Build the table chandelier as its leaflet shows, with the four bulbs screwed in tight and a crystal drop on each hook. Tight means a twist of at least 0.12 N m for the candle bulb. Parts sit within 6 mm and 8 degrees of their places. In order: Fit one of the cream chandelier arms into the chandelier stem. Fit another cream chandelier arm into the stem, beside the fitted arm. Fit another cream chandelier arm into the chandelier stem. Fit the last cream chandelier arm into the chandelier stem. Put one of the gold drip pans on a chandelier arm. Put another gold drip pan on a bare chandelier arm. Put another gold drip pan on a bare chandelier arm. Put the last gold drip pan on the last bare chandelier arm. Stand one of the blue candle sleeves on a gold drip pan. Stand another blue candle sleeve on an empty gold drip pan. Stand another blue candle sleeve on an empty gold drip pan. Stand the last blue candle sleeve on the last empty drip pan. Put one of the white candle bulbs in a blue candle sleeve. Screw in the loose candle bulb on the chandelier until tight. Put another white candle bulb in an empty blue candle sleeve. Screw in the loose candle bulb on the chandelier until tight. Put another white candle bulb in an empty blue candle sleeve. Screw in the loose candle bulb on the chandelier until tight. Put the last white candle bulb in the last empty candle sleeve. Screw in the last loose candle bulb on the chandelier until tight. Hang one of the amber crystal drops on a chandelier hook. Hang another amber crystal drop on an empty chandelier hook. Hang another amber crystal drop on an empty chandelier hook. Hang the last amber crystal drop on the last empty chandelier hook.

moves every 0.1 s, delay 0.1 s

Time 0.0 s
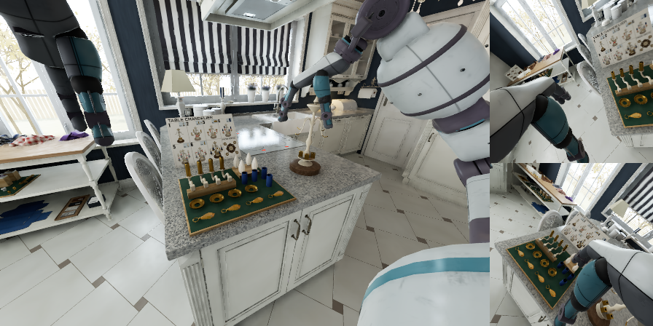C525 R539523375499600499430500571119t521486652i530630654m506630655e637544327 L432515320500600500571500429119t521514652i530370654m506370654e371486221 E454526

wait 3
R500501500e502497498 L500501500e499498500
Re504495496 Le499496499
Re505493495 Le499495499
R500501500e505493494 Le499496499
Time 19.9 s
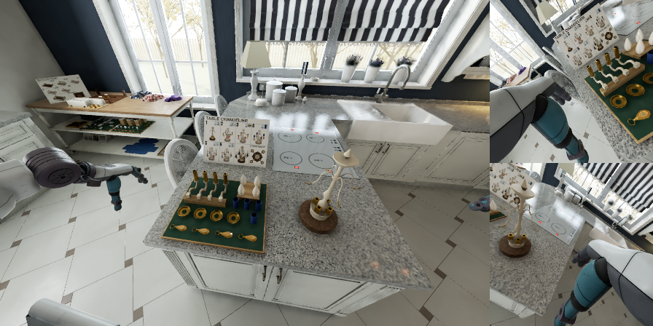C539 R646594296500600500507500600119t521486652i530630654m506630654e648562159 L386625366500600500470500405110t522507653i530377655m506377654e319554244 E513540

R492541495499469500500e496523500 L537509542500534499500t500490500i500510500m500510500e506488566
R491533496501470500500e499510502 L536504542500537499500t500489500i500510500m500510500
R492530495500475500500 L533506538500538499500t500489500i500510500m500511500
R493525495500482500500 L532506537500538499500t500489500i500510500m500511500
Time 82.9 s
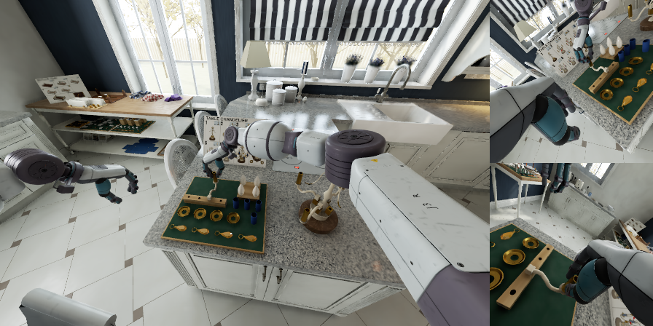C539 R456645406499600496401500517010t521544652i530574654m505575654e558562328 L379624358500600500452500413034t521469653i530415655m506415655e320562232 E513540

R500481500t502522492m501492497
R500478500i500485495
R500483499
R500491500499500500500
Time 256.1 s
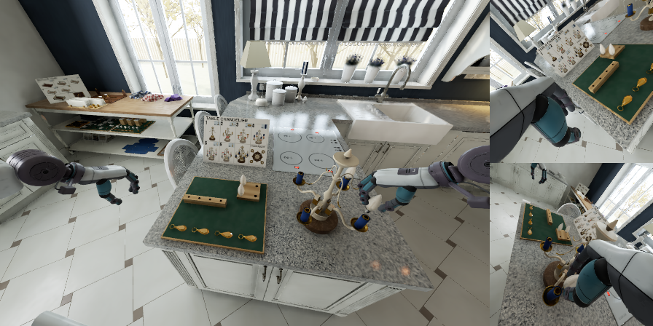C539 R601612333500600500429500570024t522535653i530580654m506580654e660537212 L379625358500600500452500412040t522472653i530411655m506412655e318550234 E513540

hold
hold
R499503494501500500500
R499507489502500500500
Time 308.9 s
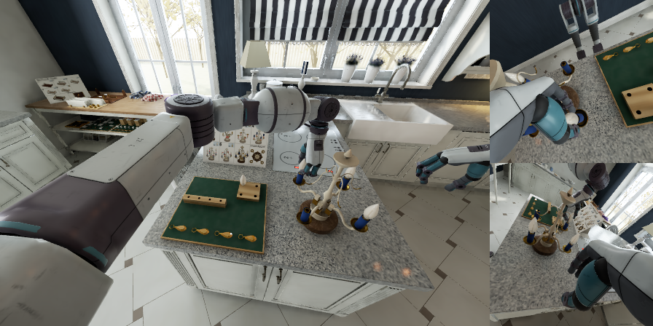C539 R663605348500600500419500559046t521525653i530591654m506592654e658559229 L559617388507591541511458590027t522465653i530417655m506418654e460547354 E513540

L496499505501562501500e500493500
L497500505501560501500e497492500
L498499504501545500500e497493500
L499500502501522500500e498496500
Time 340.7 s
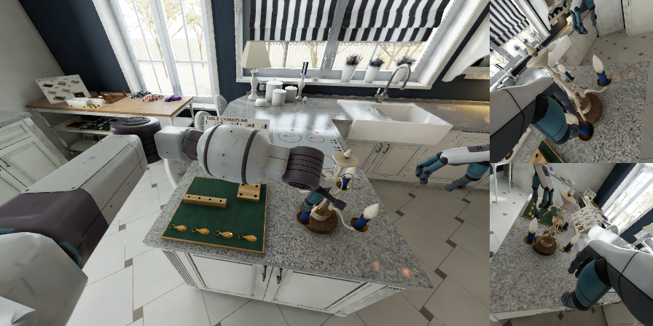C539 R663605349500600500419500559046t521525653i530591654m506592654e659559230 L552617337501600502414502448022t523464653i530423653m506420654e416559354 E513540

L500504502499540499500e484477499
L500503503499536499500
L500504502498534499500t501474492i500513496
L500504503498534499500
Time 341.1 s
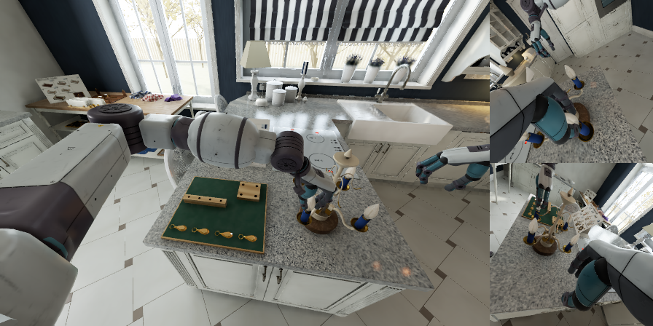C539 R663605348500600500419500559046t521525653i530591654m506592654e659559230 L551617337501600502400501500022t524465653i530423653m506421654e412552353 E513540

L501504503499534499500e510504502
L501504503499535499500e516509503
L501504503499538500500e522516503
L501505502499541500500t499475492e530522503
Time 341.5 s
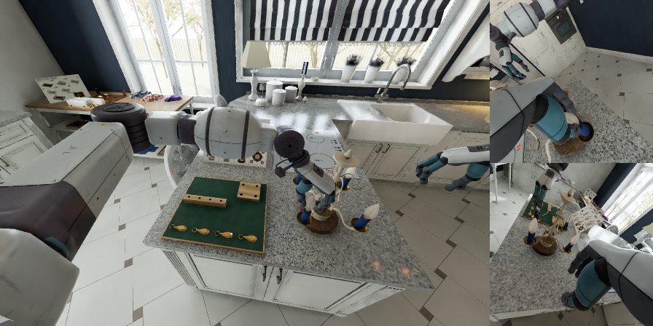C539 R663605348500600500419500559046t521525653i530591654m506592654e659559230 L551617338502600500411502546022t524464653i531423654m506420654e418555354 E513540

L502504503499545500500e539520504
L502504503499549500500t499476493i499513496e548515504
L503505503499550500500e554510504
L503504503499550500500e556503502
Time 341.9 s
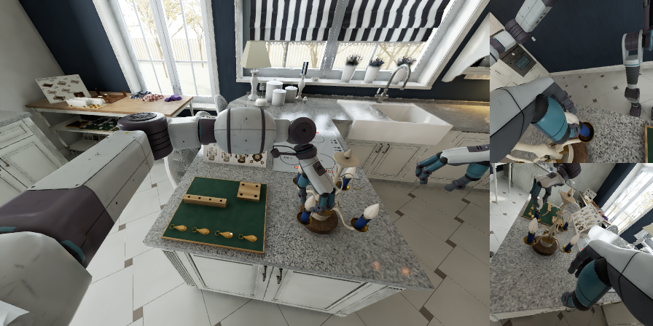C539 R663605349500600500419500559046t521525653i530591654m506592654e659559230 L551617338503600499456502590022t524464653i531422654m506420654e434560355 E513540

L503505502499550501500e557500500
L504505502500548501500t500478493m500508497e554496499
L504504501500531501500
L503504501500513502500
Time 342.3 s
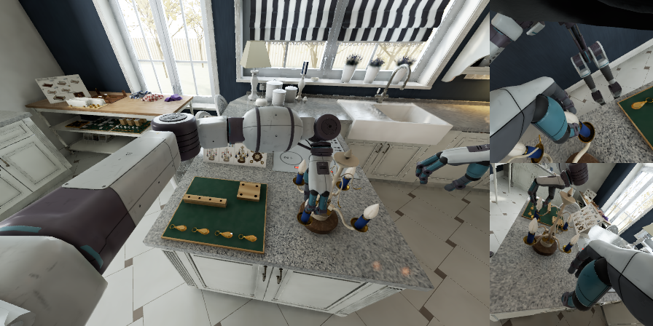C539 R663605348500600500419500559046t521525653i530591654m506592654e659559230 L551617339502600497521502598022t524462652i531421654m506419655e452559355 E513540

L501504501
hold
hold
hold
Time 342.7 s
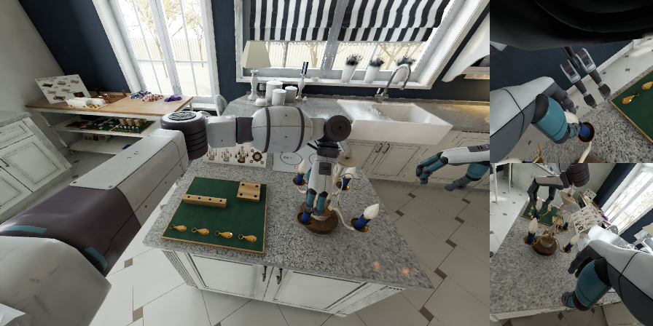C539 R663605348500600500419500559046t521525653i530591654m506592654e659559229 L551617339500600498526502597022t523462652i531421654m505418655e453559354 E513540

Lt500490497i499507498m500505498
Lt500501500i500501500m500501500
Li500499500m500499500
hold
Lt499500500i500499500m500499500
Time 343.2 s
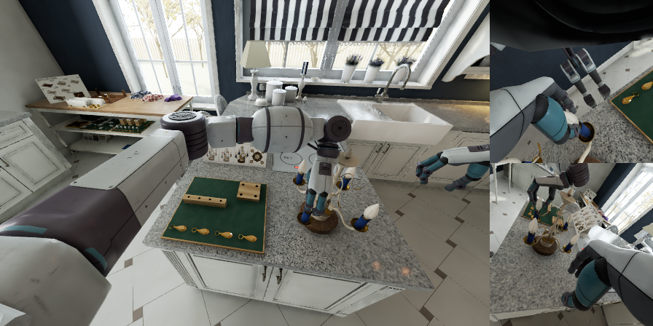C539 R663605348500600500419500559046t521525653i530591654m506592654e659559229 L551617339500600498526502597026t524464653i531419655m505417655e453559354 E513540

Lt500501500i500499500m500498500
Lt499505500i500495500m500495500
Lt498509500i499491499m500493499
Lt498510500m501495499
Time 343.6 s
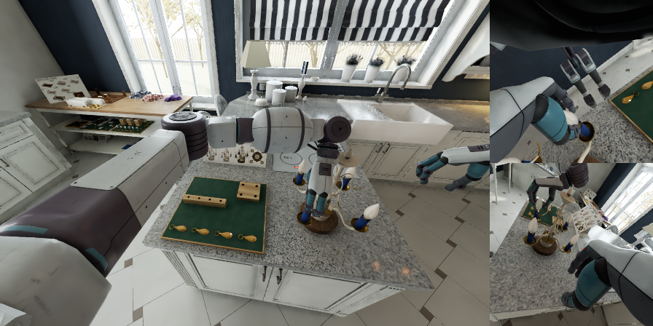C539 R663605348500600500419500559046t521525653i530591654m506592654e659559229 L551617338500600497526503597039t522471653i531412654m505411654e453559354 E513540

Lt499505500i499497500m501498500
Lt499501500
hold
L500499499506488500500
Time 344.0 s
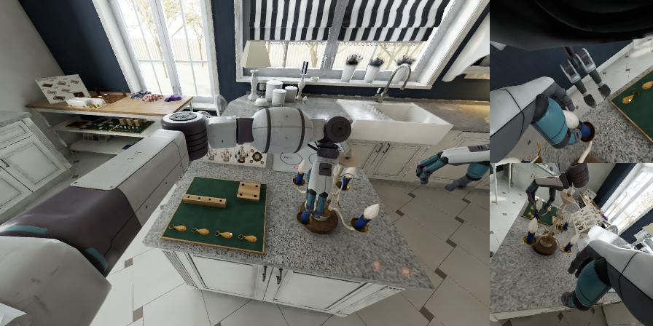C539 R663605348500600500419500559046t521525653i530591654m506592654e659559229 L551617338500600497526503597043t522474653i530411654m506410655e453559354 E513540

L500497497516468500500
L500495495522455501500e462474504
L500496494521452503500e470469502
L503498495518452505500e484468501
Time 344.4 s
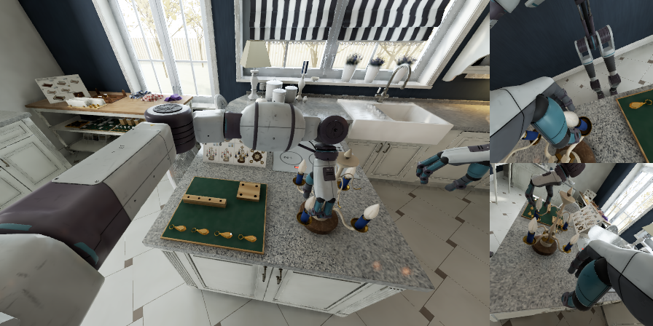C539 R663605348500600500419500559046t521525653i530591654m506592654e659559229 L551616338492597522475477594043t521474653i530411654m506410655e443550356 E513540

L505501497515452507500e496470500
L506502499512452508500e506470500
L506501501507450506500e504475500
L504500502503447502500e497482499
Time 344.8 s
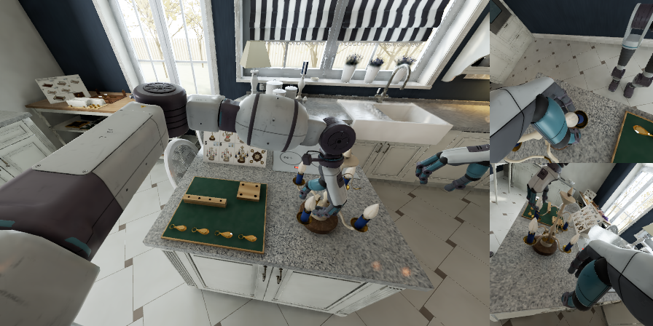C539 R663605348500600500419500559046t521525653i530591654m506592654e658559229 L551616337465591524426458553043t521474653i530411654m506410655e443538356 E513540

L501500503501446500500e491487499
L500499504500447499500
L501501504500448499500e492489499
L501501504500448499500e494487499
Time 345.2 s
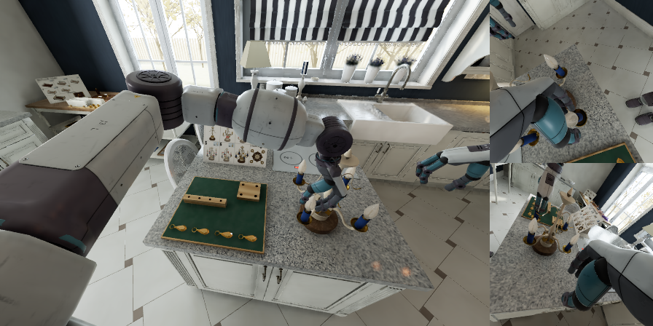C539 R663605349500600500419500559046t521525653i530591654m506592654e659559229 L552617337458590494410457489043t521474653i530411654m506410655e441534356 E513540

L501499505501447500500e496486499
L499501504501446500500e498490499
L499500504501445500500e500490499
L497499504501445500500e502490498
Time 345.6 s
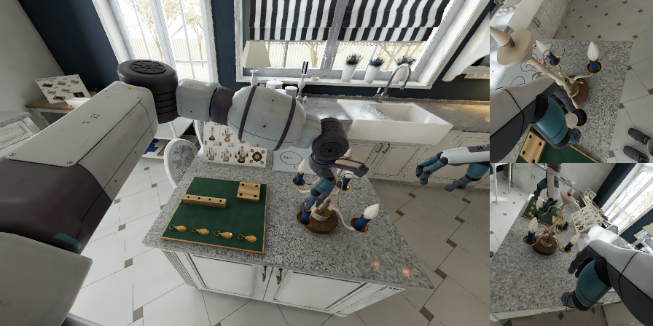C539 R663605348500600500419500559046t521525653i530591654m506592654e658559229 L553616338473590467443457430043t521474653i530411654m506410655e440529355 E513540

L496500503500445501500e504493499
L496501502500444501500e507494499
L497501502500443501500e509496499
L497500501501443501500
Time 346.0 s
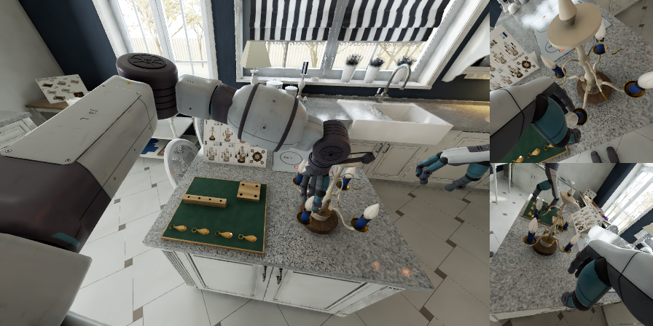C539 R663605348500600500419500559046t521525653i530591654m506592654e659559229 L552616339505590457509457410043t521474653i530411654m506410655e441526355 E513540

L496500499500443501500e512499500
L496501498500443501500e513500500
L496500499500449502500e512500500
L498499499500469502500
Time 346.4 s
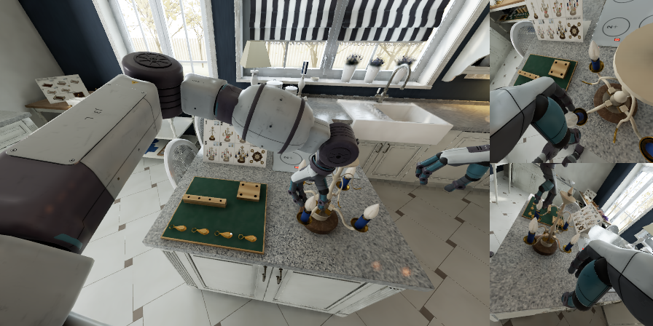C539 R663605348500600500419500559046t521525653i530591654m506592654e659559229 L552616339534590474570457443043t521474653i530411654m506410655e445526354 E513540

hold
hold
hold
Lm500501500
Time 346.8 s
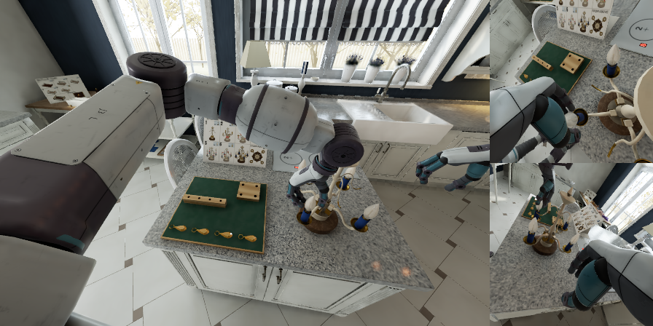C539 R663605348500600500419500559046t521525653i530591654m506592654e659559229 L552616339535591477576458450043t521474653i530411654m506410655e446526354 E513540

Lt500497501i500504500m500505500
Lt500493501i500507500m500505500
Lt500490500i500505500m500505500
Lt500495500i500505500m500501500
Lt500499500i500501500m500501500
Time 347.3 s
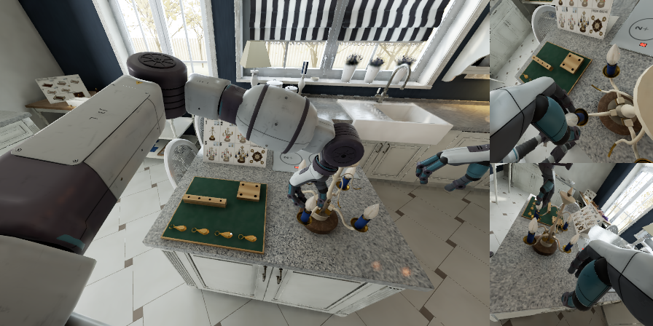C539 R663605348500600500419500559046t521525653i530591654m506592654e659559229 L552616339535591476576458450030t521467653i530417655m506415655e446526354 E513540

Lt501490497i500507498m500505498
Lt502480494i500513496m500508497
Lt502482495i500512497
L501500501500516499500
L503500501500539499500e493499500
L504500501500554499500i499511497
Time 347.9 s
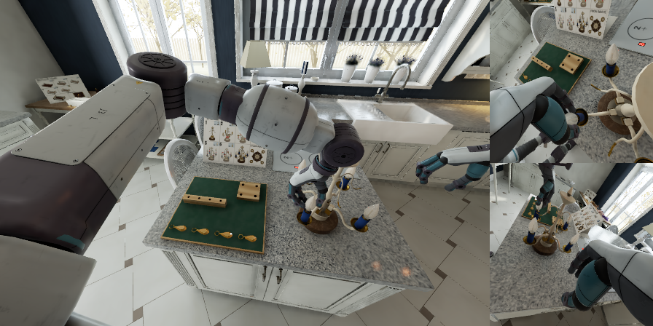C539 R663605348500600500419500559046t521525653i530591654m506592654e658559229 L552616339532591472567458439028t522465653i530418654m506416654e445527355 E513540

L505500501500559500500t501482495i499512497m500507498e490499500
L504500500500559499500t501478494i499515496m500509498e490501500
L504500499500558499500t501475492i499516495m501509497e490502500
L503501497499556499500e491506501
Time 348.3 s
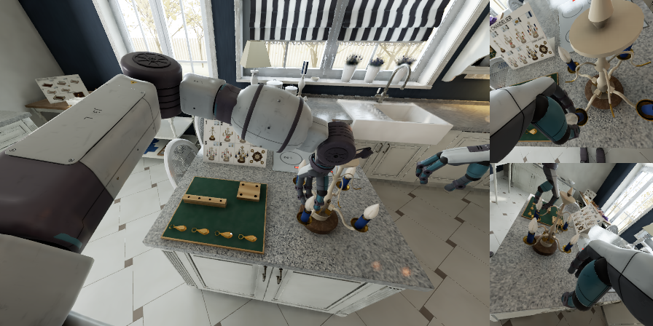C539 R663605349500600500419500559046t521525653i530591654m506592654e658559229 L553616339500591458502458409027t522465653i530418654m505417654e442527355 E513540

L503500497499555499500
L503500496499554499500e494509502
L502500496499554498500e496509501
L501500496499554499500e497510501
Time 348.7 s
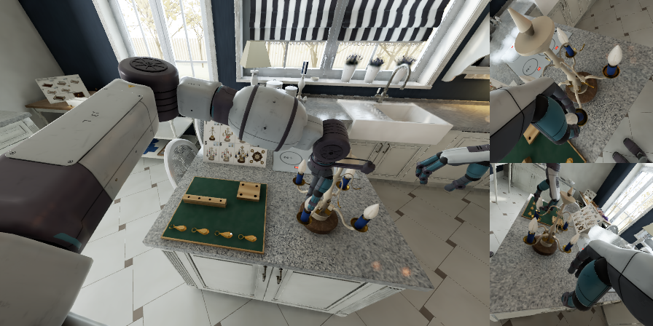C539 R663605348500600500419500559046t521525653i530591654m506592654e659559229 L553617338470591470438458434027t522465653i530419654m506417654e441529355 E513540

L500500496499553499500e499512501
L500501495499553499500e502514502
L499500496499554500500e503514502
L498500497499554500500e506514501
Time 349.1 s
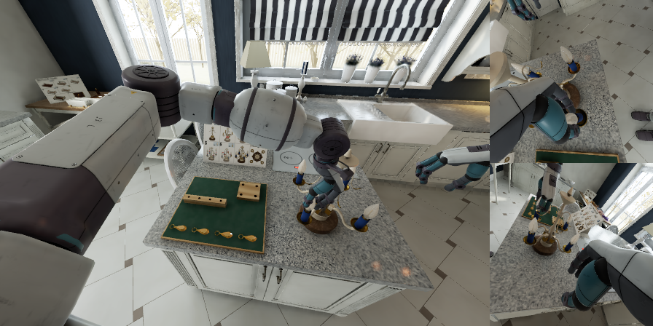C539 R663605348500600500419500559046t521525653i530591654m506592654e659559229 L552617337458591498409458494027t522465653i530419654m506417654e441534356 E513540

L498500497499554500500
L497500497499555500500
L497501497499556501500e510512501
L496501499499557501500
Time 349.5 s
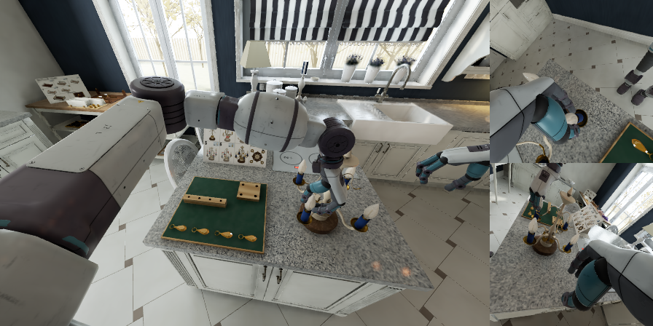C539 R663605349500600500419500559046t521525653i530591654m506592654e659559229 L551617338469591528431458559027t523465653i530419654m506417654e444540356 E513540

L496501500499558501500e511507500
L496501501499560501500t500476492e510506500
L496500502500561500500e510502499
L496501502500562501500e508502500
